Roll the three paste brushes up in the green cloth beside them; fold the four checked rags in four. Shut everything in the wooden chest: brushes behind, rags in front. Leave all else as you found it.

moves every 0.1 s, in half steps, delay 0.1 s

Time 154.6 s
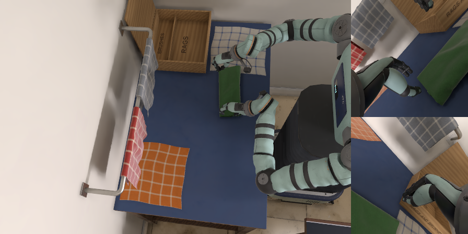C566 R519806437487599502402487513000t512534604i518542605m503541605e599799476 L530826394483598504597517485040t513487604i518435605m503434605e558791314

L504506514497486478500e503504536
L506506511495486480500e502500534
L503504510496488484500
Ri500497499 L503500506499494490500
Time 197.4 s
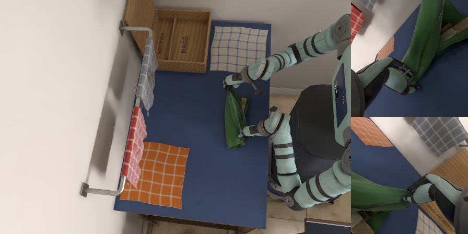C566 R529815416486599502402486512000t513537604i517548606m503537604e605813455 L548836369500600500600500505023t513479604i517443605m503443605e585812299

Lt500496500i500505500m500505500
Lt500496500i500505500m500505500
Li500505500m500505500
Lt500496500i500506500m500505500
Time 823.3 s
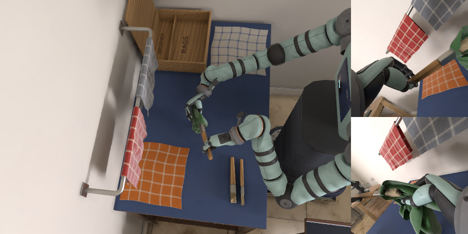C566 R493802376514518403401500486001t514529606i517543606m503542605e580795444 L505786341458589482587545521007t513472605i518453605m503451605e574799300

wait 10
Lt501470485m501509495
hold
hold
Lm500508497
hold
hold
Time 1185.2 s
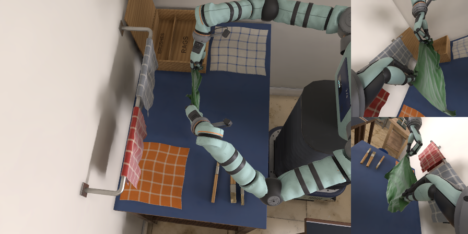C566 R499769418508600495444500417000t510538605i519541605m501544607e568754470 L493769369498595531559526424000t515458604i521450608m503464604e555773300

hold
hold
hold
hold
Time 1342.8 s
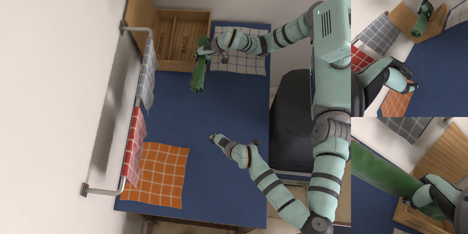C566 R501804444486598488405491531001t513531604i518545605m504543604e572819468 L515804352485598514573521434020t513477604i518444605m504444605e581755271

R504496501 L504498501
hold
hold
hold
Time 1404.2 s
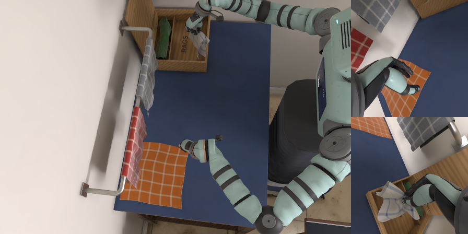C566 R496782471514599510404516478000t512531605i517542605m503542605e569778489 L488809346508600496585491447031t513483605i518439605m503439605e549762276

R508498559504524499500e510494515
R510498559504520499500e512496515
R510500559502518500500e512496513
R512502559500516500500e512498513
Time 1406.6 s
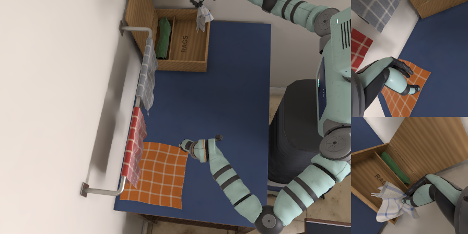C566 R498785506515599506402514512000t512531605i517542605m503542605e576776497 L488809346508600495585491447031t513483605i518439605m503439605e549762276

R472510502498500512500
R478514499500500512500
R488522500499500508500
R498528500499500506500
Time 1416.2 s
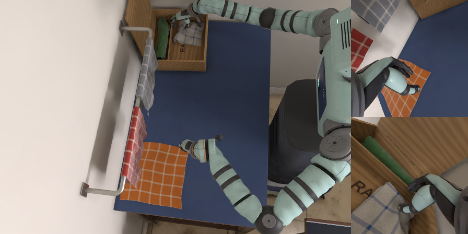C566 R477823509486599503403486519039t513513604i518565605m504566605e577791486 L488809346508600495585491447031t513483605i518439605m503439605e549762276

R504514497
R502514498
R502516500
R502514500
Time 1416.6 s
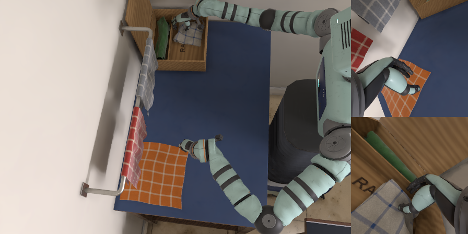C566 R477827509486599503403486519039t513513604i518565605m504566605e577792486 L488809346508600495585491447031t513483605i518439605m503439605e549762276

R502510500
R502506500
R504504497
hold
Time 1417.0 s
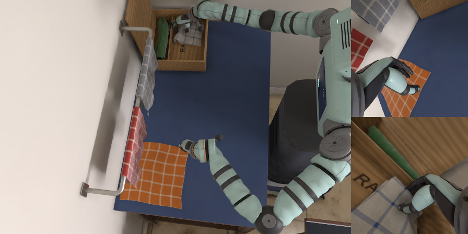C566 R477830509486599503403486519039t513513604i518565605m504565605e577792485 L488809346508600495585491447031t513483605i518439605m503439605e549762276

R502498500
hold
hold
R502496498500500498500t500503500i500498500m500498500
R502494498499500496500t500505500i500495500m500496500
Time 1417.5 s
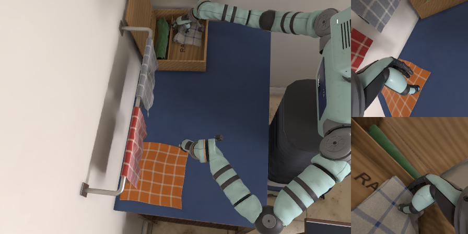C566 R477831509486599503403486519039t513513604i518565605m504565605e576792485 L488809346508600495585491447031t513483605i518439605m503439605e549762276

R502494500499498494500t500505500m500496500
R502496500499498492500t500505500i500496500m500496500
R504496499499500490500t500504500i500496500m500496500
R502494498496500488500t500504500i500496500m500496500
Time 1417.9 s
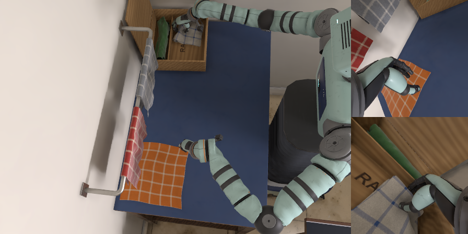C566 R477831509492600502402491518029t513519604i518560605m504561605e574790485 L488809346508600495585491447031t513483605i518439605m503439605e549762276

R502494500496498488500t500504500i500496500m500496500
R504494499499498490500t500504500i500496500m500496500
R504494499499500490500t500504500i500496500m500496500
R502494500499500490500t500504500i500496500m500496500
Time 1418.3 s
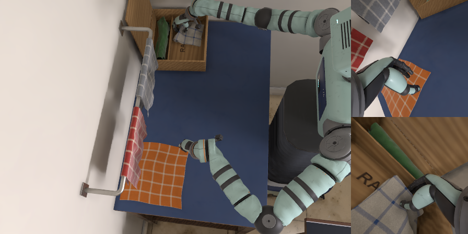C566 R477830509500600500402500517019t513523604i518555605m504556605e570786484 L488809346508600495585491447031t513483605i518439605m503439605e549762276

R502496500499500492500t500504500i500496500m500496500
Rt500504500i500496500m500496500
R504496497500500498500t500504500i500496500m499496500
Rt500504500i500496500m499496500
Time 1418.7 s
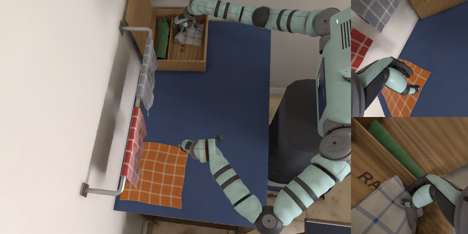C566 R477830509505600499402505518010t513528605i518550605m504551605e568784483 L488809346508600495585491447031t513483605i518439605m503439605e549762276

Rt500505500i500496500m500496500
Rt500505500i500496500m500495500
Rt500505500i500495500m500495500
Rt500505500i500495500m500495500
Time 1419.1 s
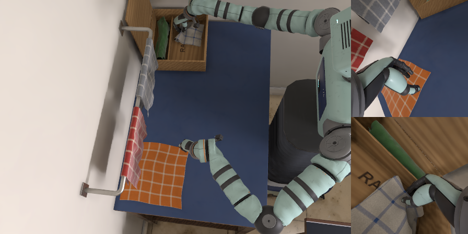C566 R477830509505600499402505517002t513532605i518547606m503546605e568784483 L488809346508600495585491447031t513483605i518439605m503439605e549762276

Rt500507500i500494499m500494500
Ri500493498m500493499
Rt500507497i500495498m500497498
Rt501514496i499491497m501494497
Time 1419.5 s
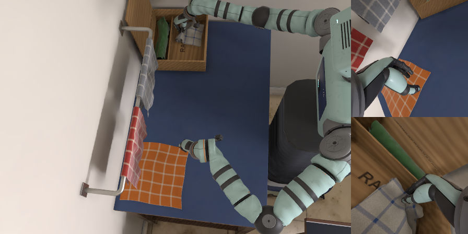C566 R477830509505600499402505517000t512531607i518544606m503543607e568784483 L488809346508600495585491447031t513483605i518439605m503439605e549762276

Rt501519494i498488495m501492496
R502494500t502522493i498486494m501491496
R504490499
R506488497t502522493
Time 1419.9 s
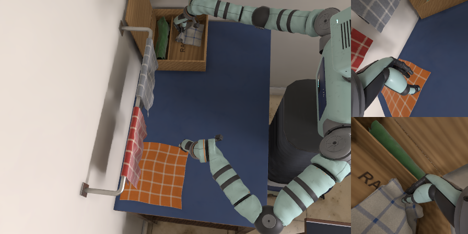C566 R477830509505600499402505517000t513532606i519544606m502544607e568784483 L488809346508600495585491447031t513483605i518439605m503439605e549762276

R506484497
R508478499
R510476499
R512474496
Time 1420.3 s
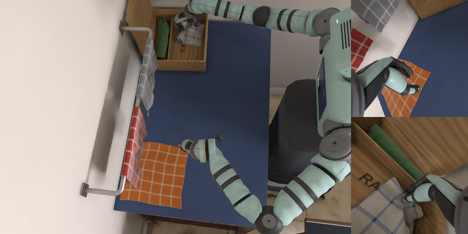C566 R478827509505600499402505518000t513532606i520543606m502544607e570784485 L488809346508600495585491447031t513483605i518439605m503439605e549762276

R514470496500498500500
R516466496
R520464495500498500500
R522464497500496500500
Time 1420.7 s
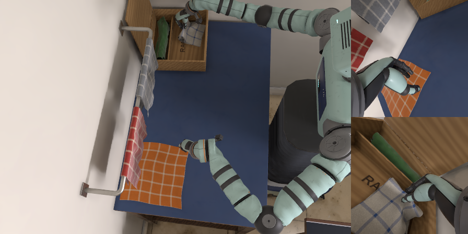C566 R481821508505600499402505517000t513532606i520543606m502544607e573786487 L488809346508600495585491447031t513483605i518439605m503439605e549762276

R520462495
R520462495
R520462495500498500500
R520462497500496500500
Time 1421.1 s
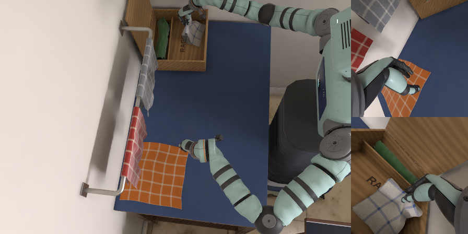C566 R486812507505600500401505515000t513532606i520543606m502544607e576786490 L488809346508600495585491447031t513483605i518439605m503439605e549762276

R520462497
R520462495500498498500
R518460496500498498500
R516458496500498498500
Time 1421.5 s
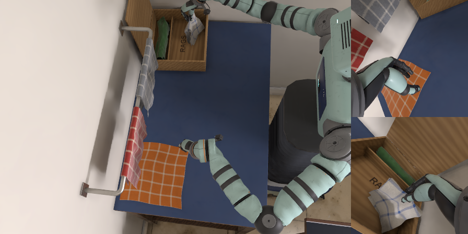C566 R489805507505600500401505513000t513532606i520543606m502544607e577785492 L488809346508600495585491447031t513483605i518439605m503439605e549762276

R514458496
R512456496501500496500
R512454496
R512454496501500496500
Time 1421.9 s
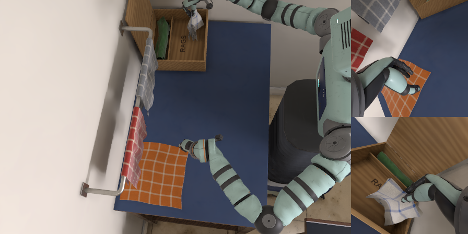C566 R492796506507600501401507512000t513532606i520543606m502544607e577782494 L488809346508600495585491447031t513483605i518439605m503439605e549762276

R512454496
R512456496501500496500
R510458497
R510464497
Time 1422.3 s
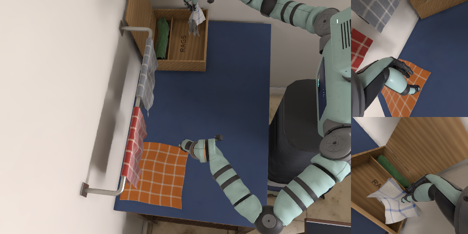C566 R494787506510600502401509512000t513532606i520543606m502544607e575777495 L488809346508600495585491447031t513483605i518439605m503439605e549762276

R508474497500500498500
R506484499
hold
hold
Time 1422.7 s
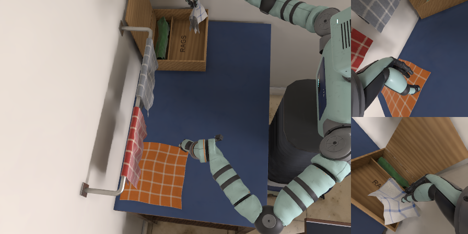C566 R495783506511599502401511512000t513532606i520543606m502544607e575775496 L488809346508600495585491447031t513483605i518439605m503439605e549762276

hold
hold
hold
hold
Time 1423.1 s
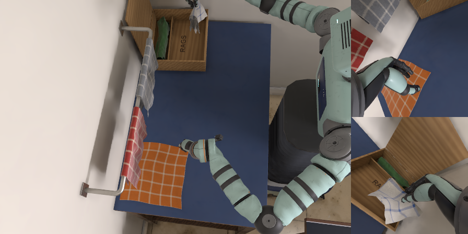C566 R495783506511599502401511512000t513532606i520543606m502544607e575775496 L488809346508600495585491447031t513483605i518439605m503439605e549762276

hold
hold
hold
hold
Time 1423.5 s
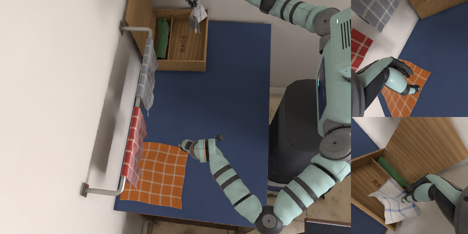C566 R495783506511599502401511512000t513532606i520543606m502544607e575775496 L488809346508600495585491447031t513483605i518439605m503439605e549762276

hold
Re491504491
R502496498e479516475
R502496498502500500500e466526454
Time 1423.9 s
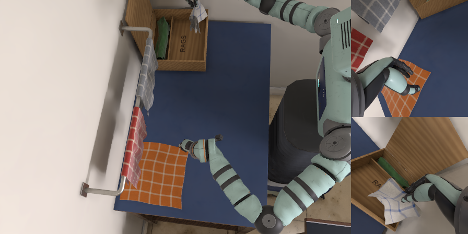C566 R495783506511599501401510512000t513532606i520543606m502544607e573777493 L488809346508600495585491447031t513483605i518439605m503439605e549762276

Re460526443
R502494498e457520437
Re457512435
Re465506446
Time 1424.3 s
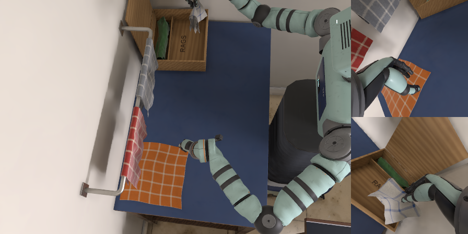C566 R495783506511599502401510512000t513532606i520543606m502544607e564782480 L488809346508600495585491447031t513483605i518439605m503439605e549762276

hold
R504498499
hold
hold
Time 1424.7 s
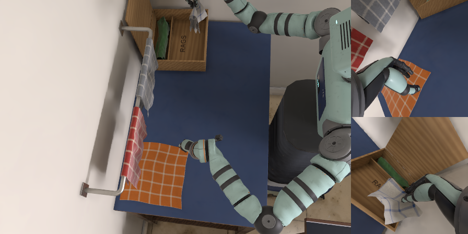C566 R495783506511599502401511512000t513532606i520543606m502544607e562783477 L488809346508600495585491447031t513483605i518439605m503439605e549762276

hold
R509496495
R517498492502500498500
R531500488503498496500
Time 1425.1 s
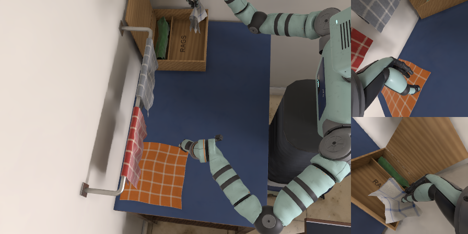C566 R497783504512599503401512512000t513532606i520543606m502544607e563784476 L488809346508600495585491447031t513483605i518439605m503439605e549762276

R542500484505498493500
R548500484505500491500
R550500481505500491500e490518453
R548498482507498493500e473510421
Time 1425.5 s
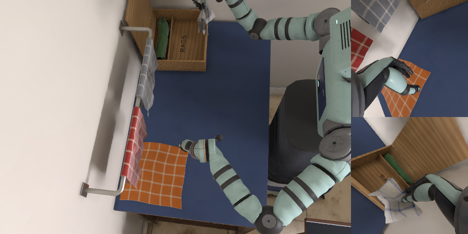C566 R506784502516598507402515512000t513532606i520543606m502544607e562789469 L488809346508600495585491447031t513483605i518439605m503439605e549762276

R548500482507498491500e452488383
R550508481506500487500e462484394
R546512480504500487500e485494435
R541514487505500489500e501506462
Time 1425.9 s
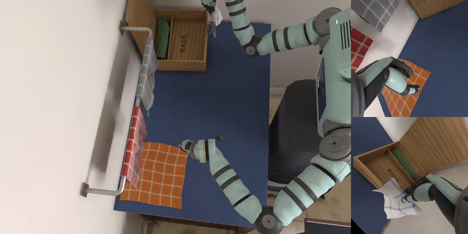C566 R516786498522597511403520512000t513532606i520543606m502544607e556788448 L488809346508600496585491447031t513483605i518439605m503439605e549762276

R535520491505498489500e507512473
R528524494503498490500e508514481
R520526497501500490500e509516489
R512530502e512516498
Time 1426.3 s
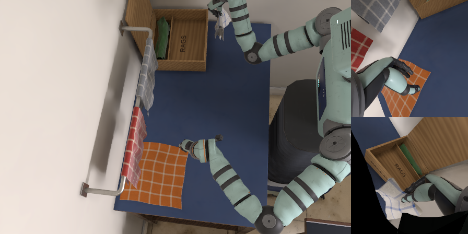C566 R523793497529595513405527512000t513532606i520543606m502544607e558791443 L488809346508600496585491447031t513483605i518439605m503439605e549762276

R505532507497500494500e515518508
R499532510
R494532515497502496500
R490530515496502497500
